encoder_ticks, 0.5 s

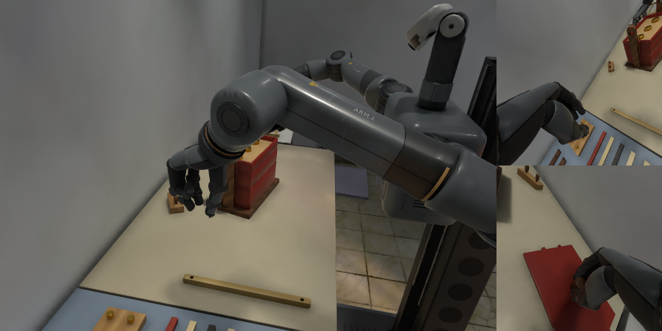R joints 85 79 -106 78 133 -34 -37, 647 -426 27, 0 -1 -100, 86 50 -1, 16, tips 17 32 123, 25 65 124, 6 64 123, -13 41 58. L joints 115 120 -95 113 118 -70 -12, 480 420 304, 0 -1 -100, -88 48 0, 19, tips 17 -29 124, 25 -65 125, 6 -65 124, -13 -40 67. Torso joints 521. Base. Camera 318 895 636, 16 -87 -46, -98 -20 4
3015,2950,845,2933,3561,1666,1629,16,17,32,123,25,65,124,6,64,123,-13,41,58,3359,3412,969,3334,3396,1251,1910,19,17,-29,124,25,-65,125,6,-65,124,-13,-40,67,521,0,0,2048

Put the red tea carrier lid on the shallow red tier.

3140,3031,817,3006,3516,1588,1701,1,18,46,119,24,56,122,6,57,121,-13,42,56,3359,3412,970,3334,3396,1250,1910,19,17,-28,124,25,-65,125,6,-64,124,-13,-40,67,521,0,0,2048
